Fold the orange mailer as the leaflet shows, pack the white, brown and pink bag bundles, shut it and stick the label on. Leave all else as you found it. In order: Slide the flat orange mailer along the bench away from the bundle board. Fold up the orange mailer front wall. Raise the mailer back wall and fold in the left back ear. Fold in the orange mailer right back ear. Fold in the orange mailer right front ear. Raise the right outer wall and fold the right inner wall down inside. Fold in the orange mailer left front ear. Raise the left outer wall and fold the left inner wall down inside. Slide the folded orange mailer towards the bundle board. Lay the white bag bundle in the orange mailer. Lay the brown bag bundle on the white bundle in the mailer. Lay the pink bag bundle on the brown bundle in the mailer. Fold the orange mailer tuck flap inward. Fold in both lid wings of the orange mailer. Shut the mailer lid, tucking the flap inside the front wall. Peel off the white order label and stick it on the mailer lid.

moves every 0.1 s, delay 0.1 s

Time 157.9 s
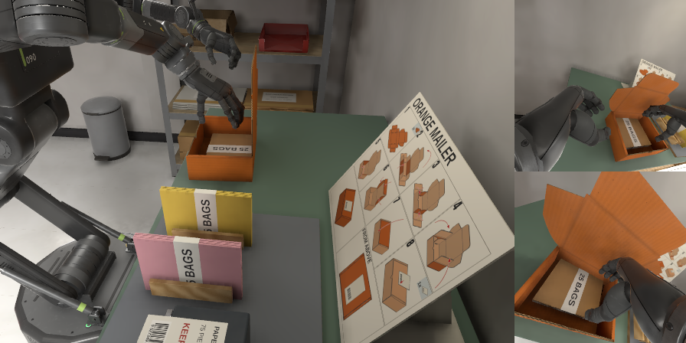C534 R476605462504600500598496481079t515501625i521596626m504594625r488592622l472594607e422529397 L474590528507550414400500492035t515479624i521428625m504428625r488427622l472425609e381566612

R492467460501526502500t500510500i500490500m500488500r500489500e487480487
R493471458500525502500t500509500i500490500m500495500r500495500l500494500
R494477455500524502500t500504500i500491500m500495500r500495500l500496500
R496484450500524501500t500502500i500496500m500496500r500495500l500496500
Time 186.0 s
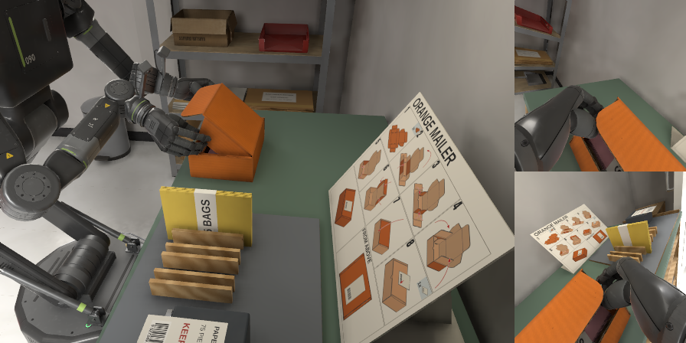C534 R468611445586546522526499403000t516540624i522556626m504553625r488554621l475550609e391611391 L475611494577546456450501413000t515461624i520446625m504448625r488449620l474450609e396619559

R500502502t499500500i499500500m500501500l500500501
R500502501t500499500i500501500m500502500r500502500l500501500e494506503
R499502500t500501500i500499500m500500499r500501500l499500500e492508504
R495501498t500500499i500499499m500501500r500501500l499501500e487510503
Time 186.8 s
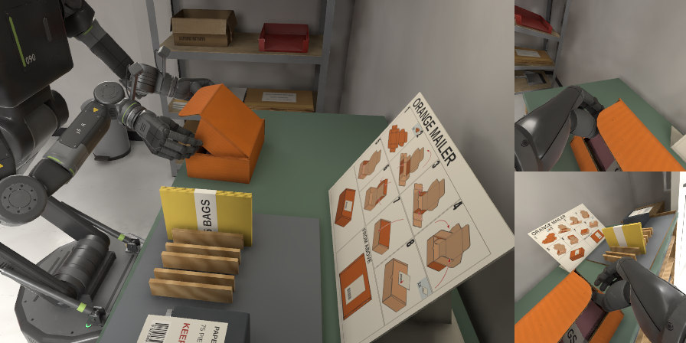C534 R463611443585547524527500404010t516535624i521562627m504558625r488558621l475554609e382617392 L475611494577546456450500413000t516461624i522446625m504449625r488449620l474451609e396619559

R493481481491485503500t500497500i500499499m500502500r500503501l498507500e492482462
R500474481488480504500t500492500i500505500m500507500r500508500l498511500e499470454 Li499513494
R504470485486477505500t500497500i500502500m500503500r500504500l499506500e503462454
R507468495485476504500t500492500i500507500m500508500r500508500l500509500e508461463
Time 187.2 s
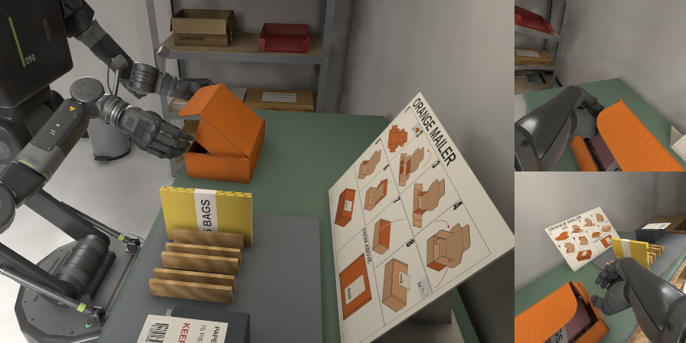C534 R459603436575556535549488414025t515527624i521567625m504566625r488567622l473568609e377611378 L475611494577546456450500413000t515461624i521446625m504449625r488449620l474450609e397619559

R508469505485476504500t500497500i500502500m500503500r500503500l500503500e514464474
R509470516485476503500t500492500i500507500m500507500r500507500l500507500e521468486
R510469526484476503500t500497500i500503500m500502500r500503500l500503500
R510472532484476503500t500492500i500507500m500507500r500508500l500507500 Ll494498501
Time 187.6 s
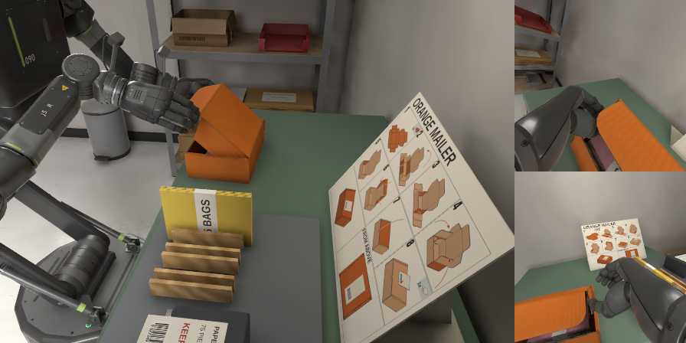C534 R462590440557569545577474442037t515520624i521573625m504573625r488574622l473575609e383595366 L475611494577546456450500413000t515461624i521446625m504449625r488449620l474450609e397619559

R511476535485476502500t500498500i500502500m500503500r500502500l500503500
R512486543487476501500t500495500i500506500m500506500r500505500l500506500
R512497550488478501500i500504500e534487524
R512504556488478500500e534490530
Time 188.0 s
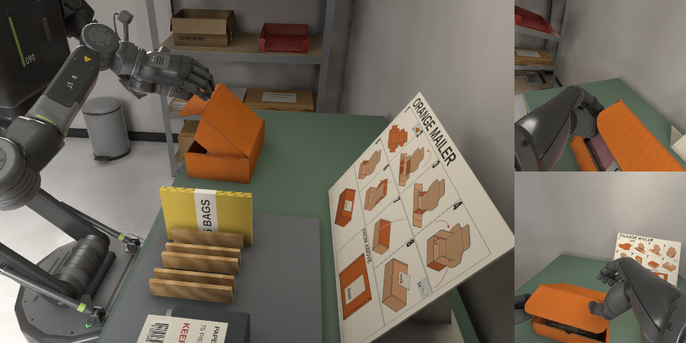C534 R466582457539580546592468479048t515515624i521578625m504579625r488579622l473581609e398586371 L475611494577546456450500413000t515461624i521446625m504449625r488449620l474450609e397619559

R511510555489480499500e529494532
R508517539494487499500
R503520519498494499500
R500514507 Lt502482493l493497501
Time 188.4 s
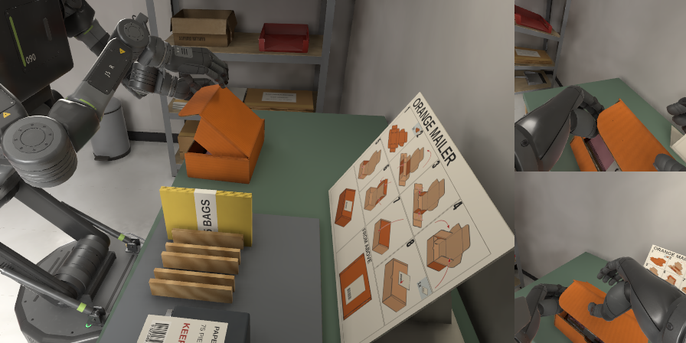C534 R470588476528586543594466506051t515514624i521580625m504580625r488581622l473583609e410583383 L475611494577546455450500413000t515461624i521447625m504449625r488449620l474450609e397619559

R500505501500500500500
hold
hold
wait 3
R500500500t500499501
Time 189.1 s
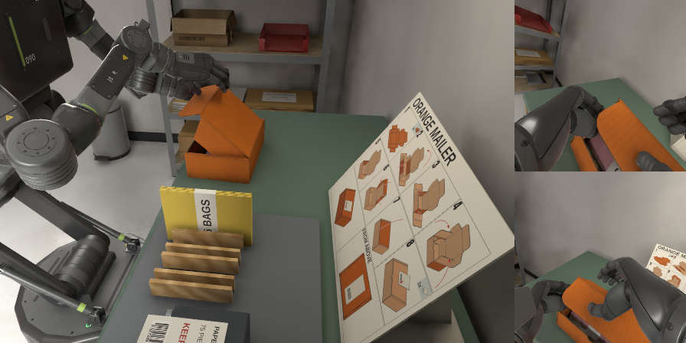C534 R470590477528586543594466507052t515514624i521580625m504580625r488581622l473583609e409585384 L475611494577546456450500413000t516461624i521447625m504449625r488449620l474450609e397619559

hold
hold
R500499500 Li499514494m500502499l492498501
Rt499500500
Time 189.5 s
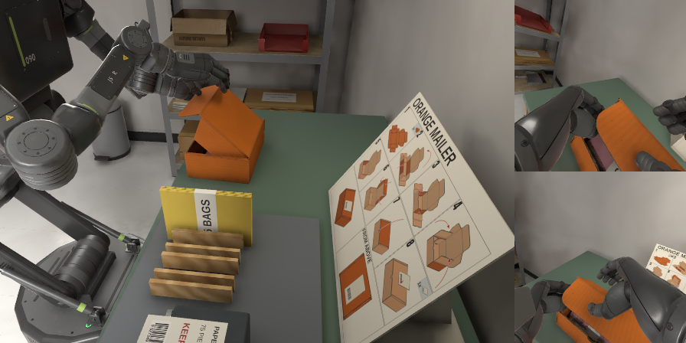C534 R470590477528586543594466507052t515513625i521580625m504580625r488581622l473583609e409585384 L475611494577546456450500413000t516461624i522447625m504449625r488449620l474450609e397619559

Lt501491497i499507498m500501500l497499501
L500502499t499500500i499500500m500500501l499500500
Rt500500499 Lt499501500i499499500m500499500r500499500l499499500
L500502500t499501500i499499500m500498500r500498500l498496501
L498502502t499499499i499501499m500500499r500499500l500499500
L495501505t499500500i499500500m500499500r500499500l499499500
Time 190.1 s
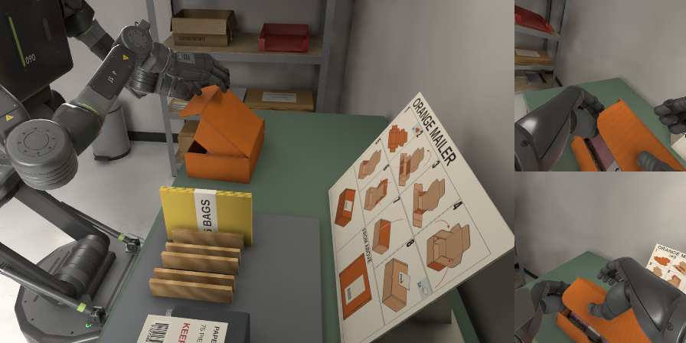C534 R470590477528586543594466507052t515513624i521580625m504580625r488581622l473583609e409585384 L475611494577546455450500414002t516463625i522445625m504448625r488449620l475450609e396619560

L489500509t500504500i500496500m500495500r500495500l498494500
L483499514t500512500i500489500m500487500r500491500l497484500
L485500519500504500500t499505500i500495500m500493500r500493501l499491500
Rt500500501 L493501520501510501500t499507500i500493500m500492500r500490501l500491500
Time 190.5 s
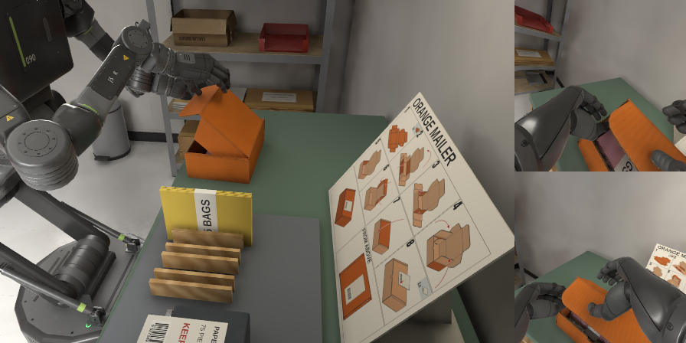C534 R470590477528586543594466507052t515513624i521580625m504580625r488581622l473583609e409585384 L471612498576547455449500414013t516468625i522440625m504441625r488443620l472441609e393619564

L503501519501517501500t500502500i500497500m500497500r499493501l500495500e493475550
L511501518501523500500t500507500i500492500m500492500r499490500l500490500e495462557
R500500500 L517501518501526500500t500503500i499496500m500496500r500496500l500495500e496454556
L518501516501527501500t500507500i499492500m500492500r500493500l500492500
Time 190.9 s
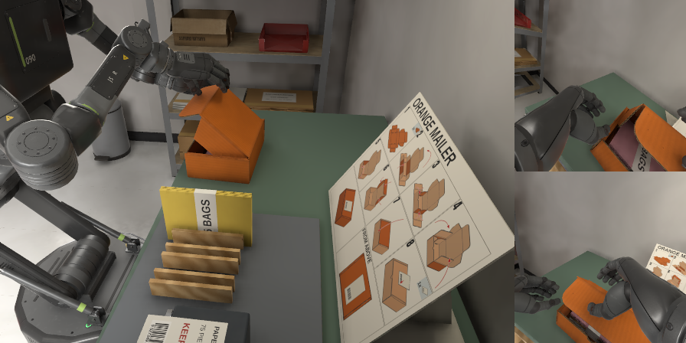C534 R470590477528586543594466507052t515514625i521580625m504580625r488581622l473583609e409585384 L470612504566548442434501425025t515474624i522434625m504434625r488434621l472432609e389609584

L519502514501528501500t500503500i500497500m500497500r500497500l500497500
Rt500500499 L521502513501529501500t500508500i500493500m500493500r500492500l500493500
L519501510501525501500t500504500i500497500m500497500r500496500l500497500
L516500505501517500500t500508500i500492500m500492500r500492500l500493500
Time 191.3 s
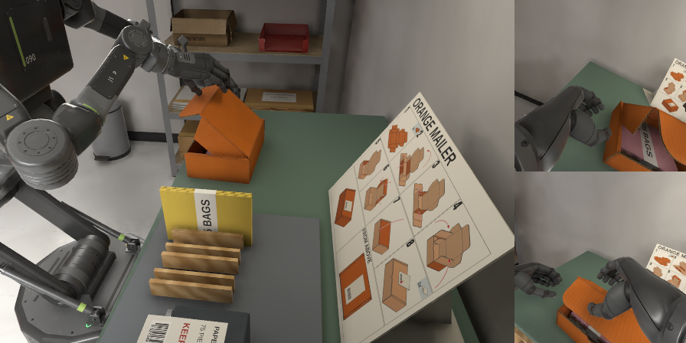C534 R470590477528586543594466507052t515513625i521580625m504580625r488581622l473583609e409585384 L478614511532550420407500463040t515481625i521426625m504426625r487426621l472423609e390589600

L514501502501513500500t500505500i500495500
L511502498501513500500t500503500m500496500l500496500
L511500498500512500500t500501500i500499500
L508501493500510500500t500501500i500499500m500499500r500499500l500498500
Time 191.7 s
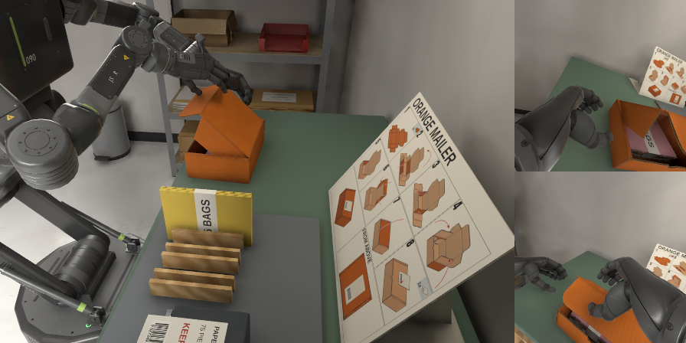C534 R470591477528586543594466507052t515513624i521580625m504580625r488581622l473583609e409585384 L483615512512551415401500486054t515488625i521419625m504419625r487418621l472417609e398576602

L507501494501508500500
L508501500502505500500i500499500
Rt499500501 L509501501501504500500e523465485
L507502498501506500500e525467480
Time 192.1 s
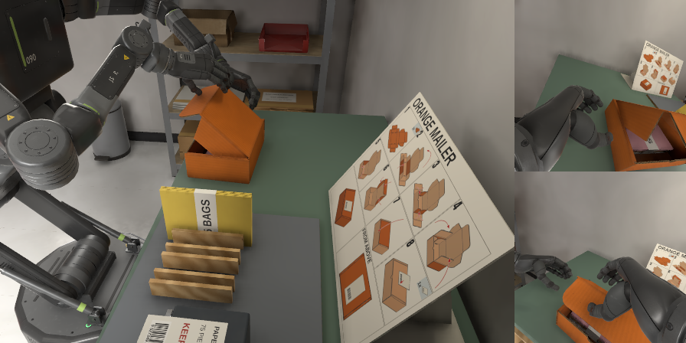C534 R471591477528586543594466507052t516513624i521580625m504580625r488581622l473583609e409585384 L487616511502551414400501498055t515488625i521418625m504418625r487417621l472415609e410559598

L507500499502506500500e521470480
L507501499502506500500
L507501498501506500500
L509503495501508500500t500501500i500499500m500499500r500499500
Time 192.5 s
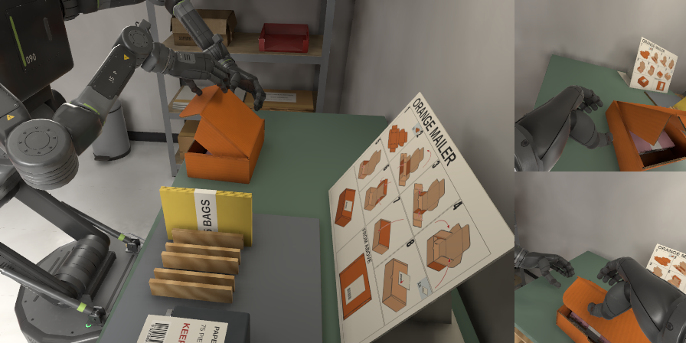C534 R471590477528586543594466507052t515513625i521580625m504580625r488581622l473583609e409585384 L491617511495552415400501506056t515489625i521418625m504418625r487417621l472415609e419547590

L519504490502514499500e528498462
Rt500500499 L527505486503520499500t500502500i500498500m500498500r500498500l500499500e533508449
L525506485503520500500i500499500e527519451
L519504487502516500500e518526460
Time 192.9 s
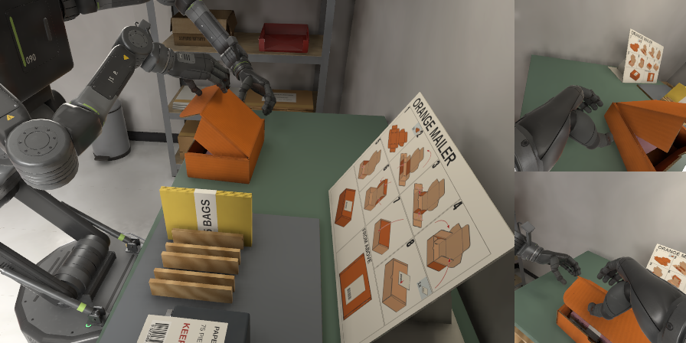C534 R470591478528586543594466507052t515513625i521580625m504580625r488581622l473583609e409585384 L499619507478554419404501527058t515489625i521417625m504417625r487416621l472414609e430546574

L516504490502514499500e513532462
L512503491502512499500e510535462
L506502489501509500500e505531468
L502501489501507499500
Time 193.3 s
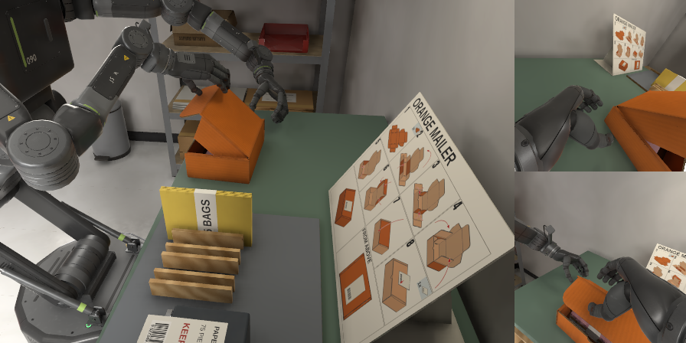C534 R470591477528586543594466507051t515514624i521580625m504580625r488581622l473583609e409585384 L505622503460557428413500548059t515490625i521416625m504416625r487415621l472413609e437559557

L501502489501507499500
Rt500499501 L498501489500507499500e494541459
L490502483500507500500e496526471
L485502479501508499500e501501489
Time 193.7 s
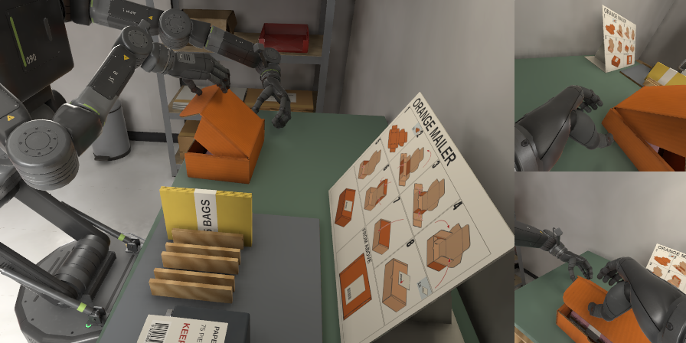C534 R470591477528586543594466507051t515514624i521580625m504580625r488581622l473583609e409585384 L506623498453558434419500558059t515490625i521416625m504416625r487415621l472413609e436574542

L488500483501507499500e501491499
L493498493e502495501
hold
hold
